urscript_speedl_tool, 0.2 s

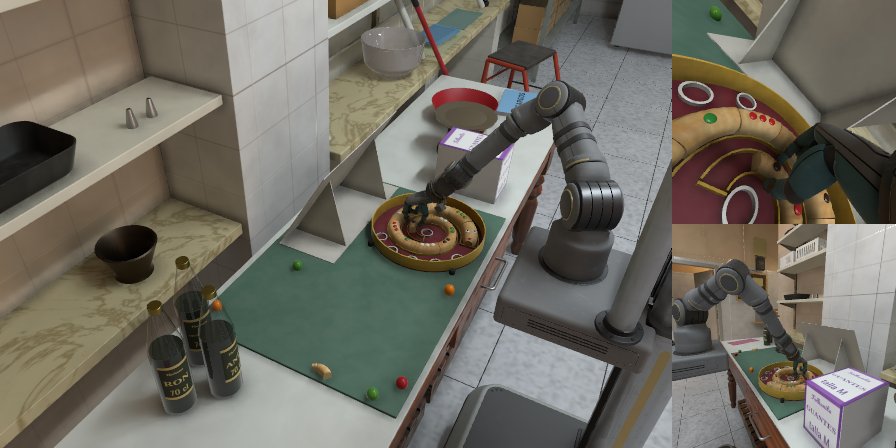R 224 1013 1333, 1 100 0, -85 0 53, 14, tips 13 21 104, 13 57 105, 6 37 56. Base. Camera 1045, 0 61 79, 100 0 0

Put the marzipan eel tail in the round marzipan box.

speedl(in_tool([0.000, 0.002, -0.002, 0.00, 0.00, 0.00]), a=5)
rq_move(209)
set_thumb([0.000, 0.000, 0.000])
set_index([0.000, 0.005, 0.000])
set_middle([0.000, 0.001, 0.015])
set_base([0.000, 0.000, 0.00])
